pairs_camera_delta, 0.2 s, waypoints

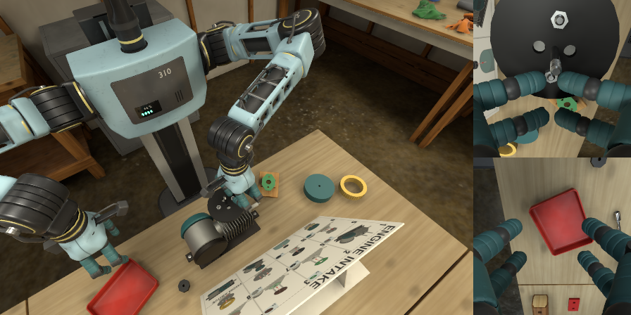R -273 199 511, 7 60 79, 54 64 -54, 54, tips 18 -35 131, 19 35 131, -19 34 131, -19 -35 131. L 5 98 611, 7 60 79, -64 -58 50, 8, tips 19 12 109, 19 -12 109, -19 -10 108, -19 10 108. Base. Camera 723, -7 -60 -79

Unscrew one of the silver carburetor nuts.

R: position x=+0 y=+0 z=+0 grip=+1 thumb thumb_x=+0 thumb_y=+0 thumb_z=+0 index index_x=+0 index_y=+0 index_z=+0 middle middle_x=+0 middle_y=+0 middle_z=+0 ring ring_x=+0 ring_y=+0 ring_z=+0 | L: position x=+5 y=+9 z=-7 rotation rx=+2.7 ry=+23.3 rz=+30.6 grip=-1 thumb thumb_x=+0 thumb_y=+0 thumb_z=+0 index index_x=+0 index_y=+1 index_z=+0 middle middle_x=+0 middle_y=-1 middle_z=+1 ring ring_x=+0 ring_y=+1 ring_z=+1 | base forward=+0 left=+0 turn_left=+0.0
